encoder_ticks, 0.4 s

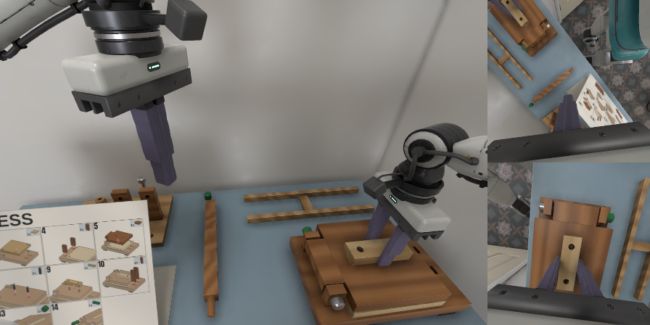R joints 102 14 -111 71 -73 77 -71, 543 -78 102, 0 0 -100, 83 56 0, 39. L joints 124 61 -84 117 -58 112 -23, 328 267 328, 1 0 -100, -100 -7 -1, 0. Torso joints 362. Base. Camera 148 41 529, 73 38 -56, 47 -89 0
3210,2211,780,2860,1221,2922,1238,39,3458,2744,1088,3375,1391,3326,1784,0,362,0,0,2048

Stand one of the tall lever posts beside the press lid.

3216,2212,784,2860,1225,2929,1237,50,3453,2750,1087,3364,1379,3328,1771,0,362,0,0,2048
